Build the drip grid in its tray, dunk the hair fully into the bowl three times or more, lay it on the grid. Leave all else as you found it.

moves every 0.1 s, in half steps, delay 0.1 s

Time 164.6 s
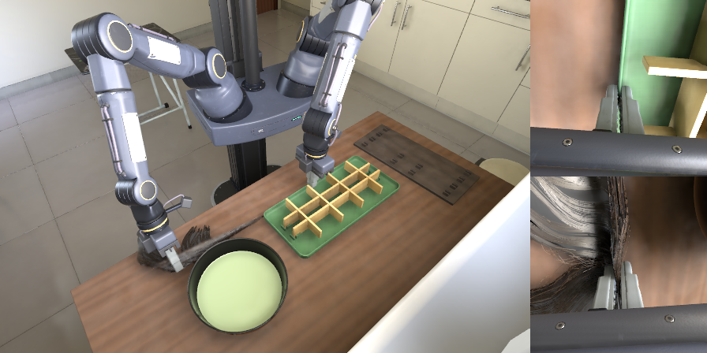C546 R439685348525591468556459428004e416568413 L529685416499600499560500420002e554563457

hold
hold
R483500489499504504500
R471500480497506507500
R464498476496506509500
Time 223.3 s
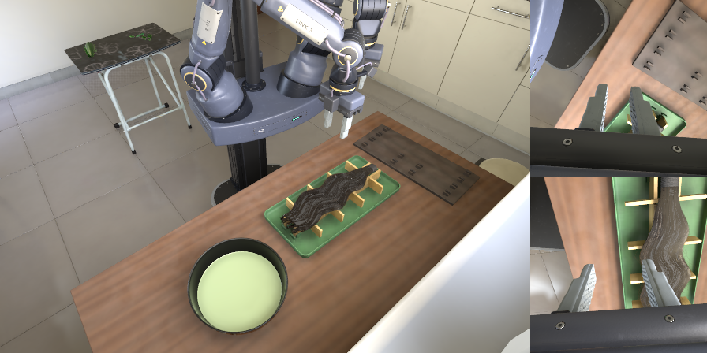C546 R544642427499600499560500420050e478543442 L565635473500600500592500461023e562537541

hold
hold
hold
hold
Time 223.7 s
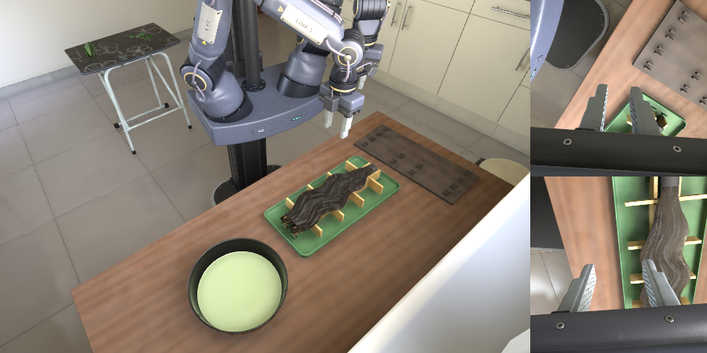C546 R544642427499600499560500420050e478543442 L565635473500600500592500461023e562537541

hold
hold
hold
hold
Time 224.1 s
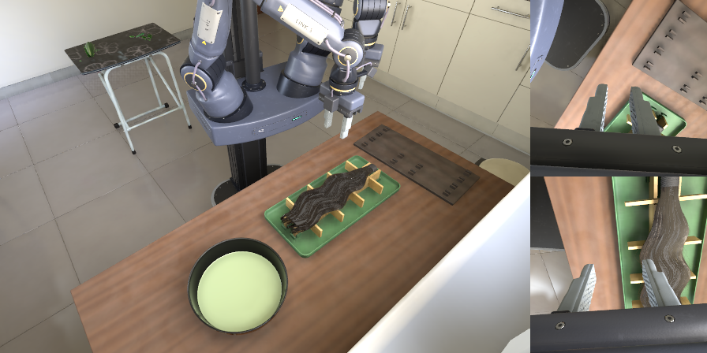C546 R544642427499600499560500420050e478543442 L565635473500600500592500461023e562537541

hold
hold
hold
hold
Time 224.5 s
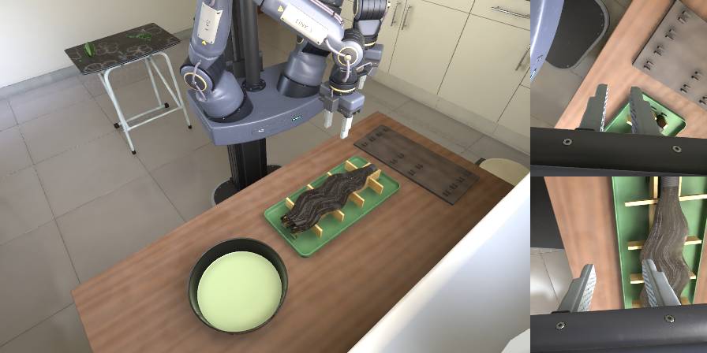C546 R544642427499600499560500420050e478543442 L565635473500600500592500461023e562537541

done
